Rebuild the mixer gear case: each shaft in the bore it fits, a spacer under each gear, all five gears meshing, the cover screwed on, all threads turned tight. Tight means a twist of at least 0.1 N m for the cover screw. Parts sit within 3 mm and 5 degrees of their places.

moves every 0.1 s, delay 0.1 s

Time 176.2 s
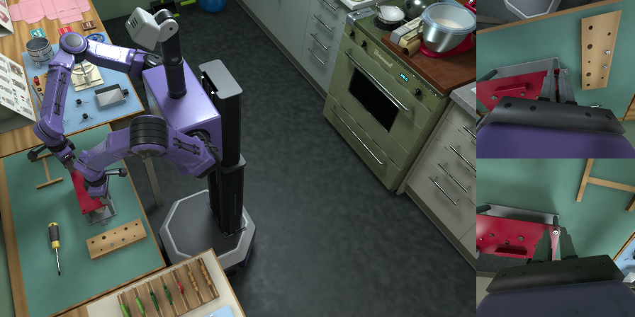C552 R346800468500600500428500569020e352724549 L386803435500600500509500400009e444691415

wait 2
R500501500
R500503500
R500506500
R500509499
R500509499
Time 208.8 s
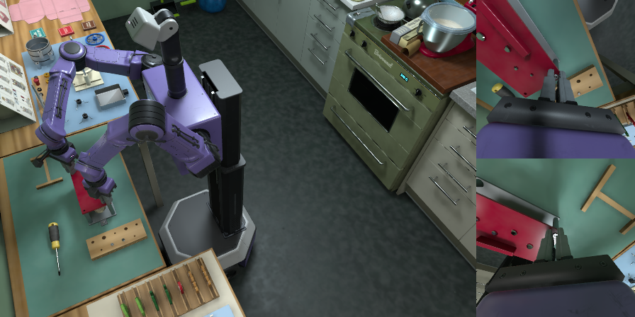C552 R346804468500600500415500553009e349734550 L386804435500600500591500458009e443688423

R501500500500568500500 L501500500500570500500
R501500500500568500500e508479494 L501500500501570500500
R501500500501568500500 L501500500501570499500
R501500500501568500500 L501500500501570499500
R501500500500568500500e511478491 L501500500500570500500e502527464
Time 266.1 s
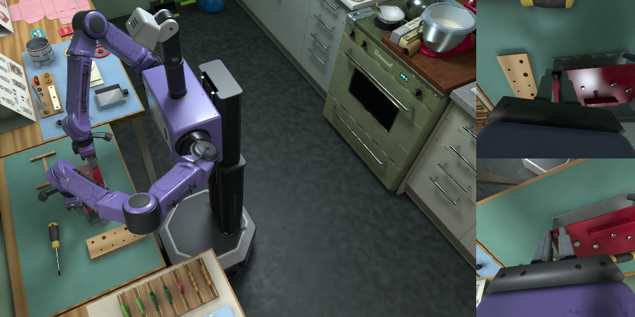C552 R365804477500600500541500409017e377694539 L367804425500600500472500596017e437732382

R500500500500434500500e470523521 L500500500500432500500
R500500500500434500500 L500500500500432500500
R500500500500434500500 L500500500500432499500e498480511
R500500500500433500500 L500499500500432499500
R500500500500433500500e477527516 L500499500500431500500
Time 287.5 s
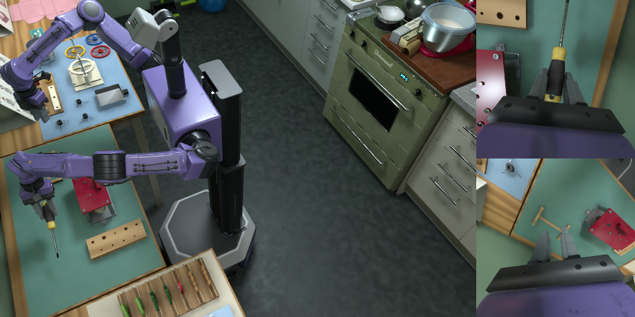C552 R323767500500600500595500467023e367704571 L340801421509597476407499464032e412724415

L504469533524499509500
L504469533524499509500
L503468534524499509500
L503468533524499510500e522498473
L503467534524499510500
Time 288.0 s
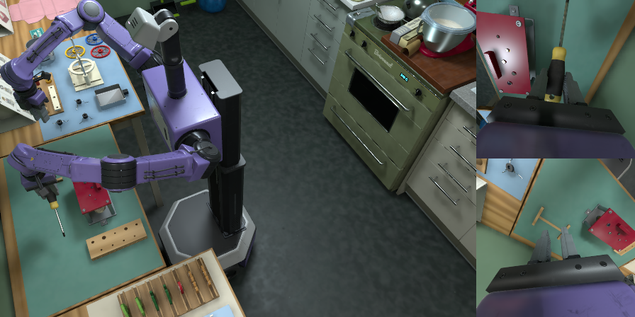C552 R323767500500600500595500467023e367704571 L341788434496599509408500462032e421718405

L504467533524498510500
L504466533524498510500
L504466532524499510500
L503466532523499510500
L503466532523499510500
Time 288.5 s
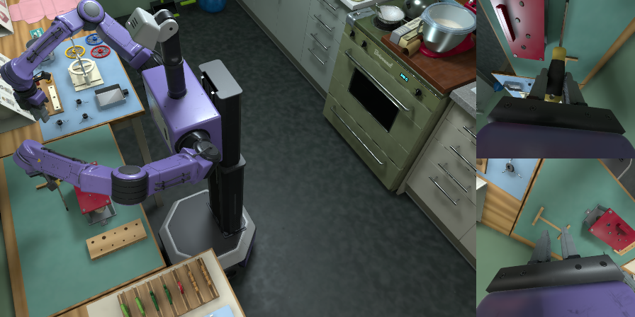C552 R323767500500600499595500467023e367705571 L343773450480587544409500460032e431719393

L503467532523499510500
L504468533523499510500
L505472534523499510500
L506477535522499510500
L505486529518499508500e505519487
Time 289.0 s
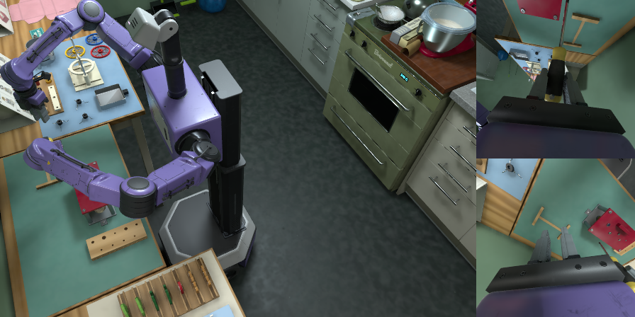C552 R323767500500600499595500467023e367705571 L344761462469568567409500458032e436722388

L503492521512499506500e502516491
L502498511507499503500e500511495
hold
hold
hold
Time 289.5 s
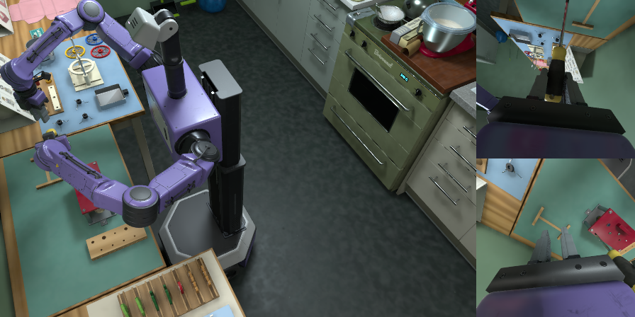C552 R323767500500600500595500467023e367705571 L345759469464555575410500457032e437727384

L500505500500501500500
L500510500
L500515500500502500500
L500516500
L500514500
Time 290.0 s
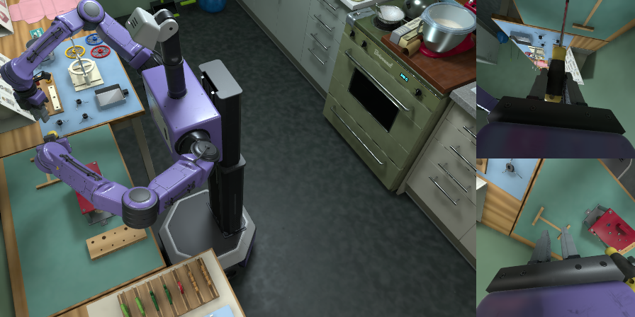C552 R323767500500600500595500467023e367704571 L346762469465555576409500458032e437729384

L500511500500501500500
L500506500500505500500
L501503500500510500500
L501503500500515500500
L501503500500518500500
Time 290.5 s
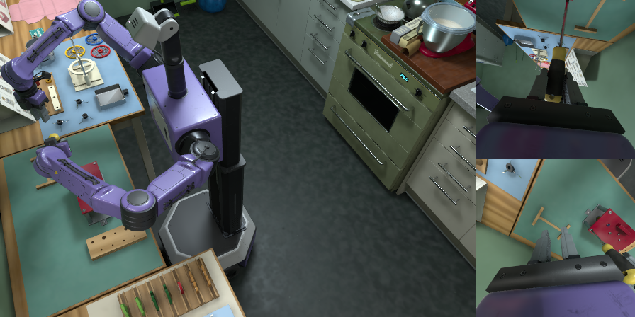C552 R323767500500600499595500467023e367704571 L346765469470555578406500465032e435732384

L501502500500519500500
L501502500500519500500
L501502501500520500500
L501502501500520500500
L502502501500520501500
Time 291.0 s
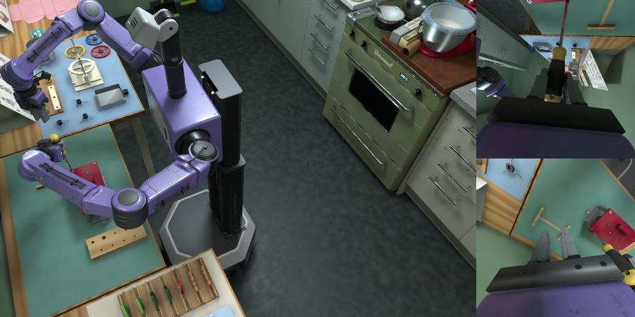C552 R323767500500600499595500467023e367704571 L346765469493555583400501491032e427737388

L502502501500520501500
L502502501500518501500
L501502500500515501500
L501502500500510501500
hold
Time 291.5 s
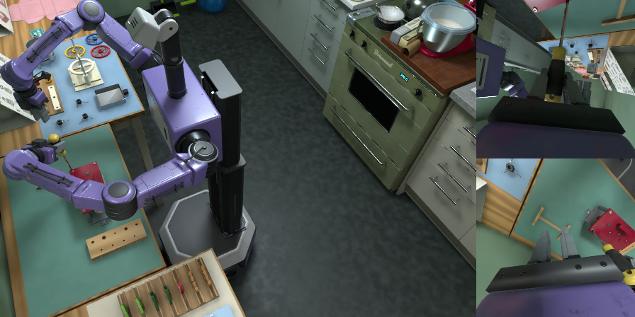C552 R323767500500600500595500467023e367704571 L346765469513555583401500515032e419739396

hold
hold
hold
L500502501
L500500501
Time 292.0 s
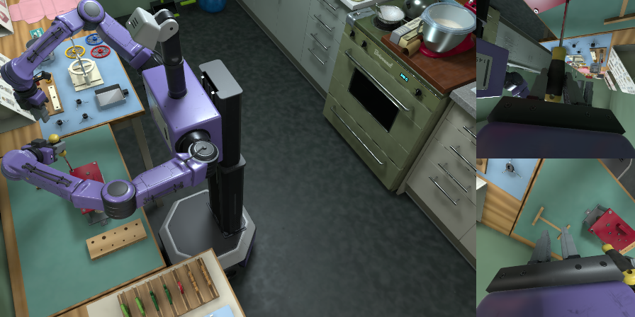C552 R323767500500600500595500468023e367704571 L346765469514555583402500517032e418740397

L500495501
L501489501500500500500
L504481502500498500500
L509476504500493500500
L516481507500487501500e524490477
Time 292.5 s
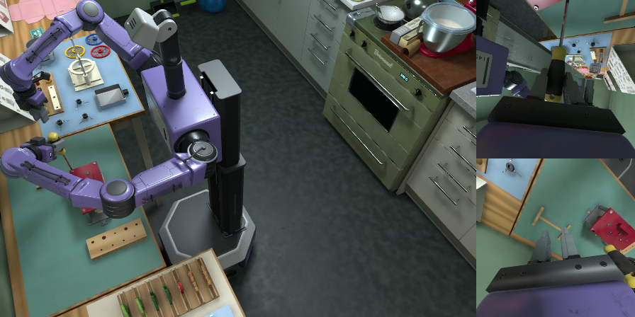C552 R322767500500600500595500467023e367705571 L346762470514555582401500516032e418738397

L521492510500481500500
L522498511501478500500
L523500511501477500500
L524501511500477500500
L525500512500477500500
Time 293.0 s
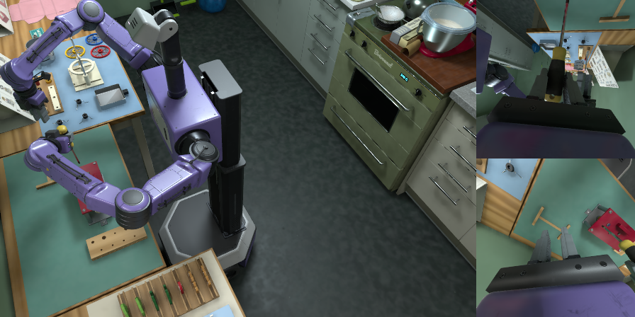C552 R323767500500600500595500467023e367705571 L354759474490555583401500488032e431734386

L524499512500477500500
L521499510500480500500
L516499507500484500500
L511500505500490500500
hold
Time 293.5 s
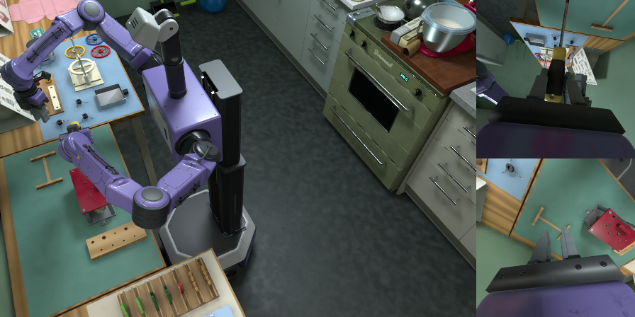C552 R323767500500600500595500467023e367705571 L363759478466555576408500460032e445724381

L502500501
hold
hold
L500505500500499500500
L501510500500498500500
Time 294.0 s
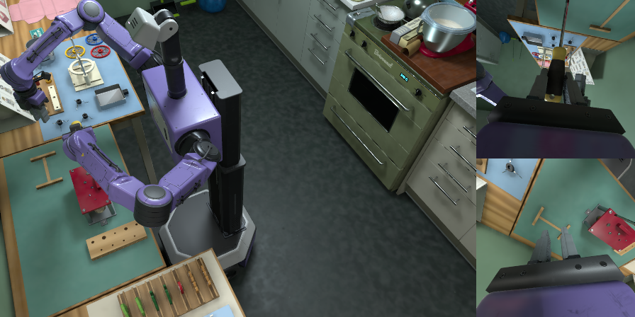C552 R323767500500600500595500467023e367705571 L364759478464555576410500457032e447722382

L501515500500497500500
L501516500500497500500
L500514500
L500510500499500499500
L500506500499505499500
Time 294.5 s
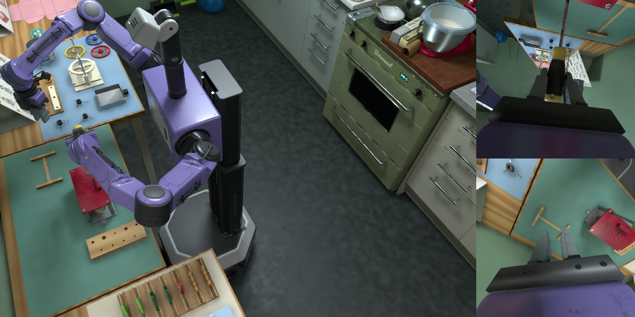C552 R323767500500600500595500467023e367705571 L364765478462555574411500454032e447722382

L500503500500510500500
L501503500500515500500
L501503500500518500500
L501503500500519500500e482525500
L501502500500519500500
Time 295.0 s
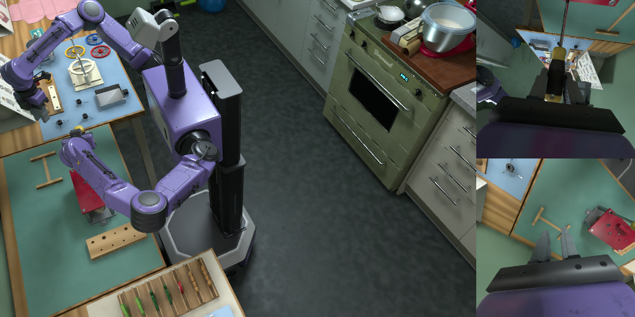C552 R323767500500600500595500467023e367705571 L364765479475555580405500470032e443728381

L501502500500520500500
L501502500500520501500
L501502500500520500500
L502502500500520501500
L502502500500518501500
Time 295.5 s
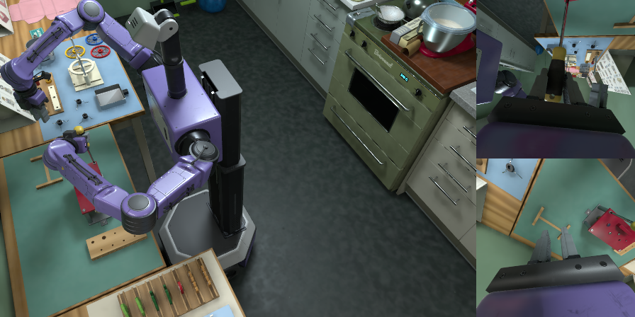C552 R323767500500600499595500467023e367705571 L365765478498555583400500497032e435735383

L501502500500515501500
hold
hold
L501502500500503501500
hold
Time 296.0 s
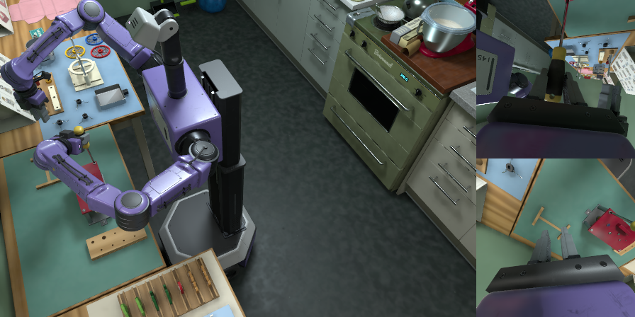C552 R323767500500600500595500468023e367705571 L365765478510555583401500512032e429737386

L500502501500502500500
hold
hold
L500498501
L501493500
L503485496500499500500
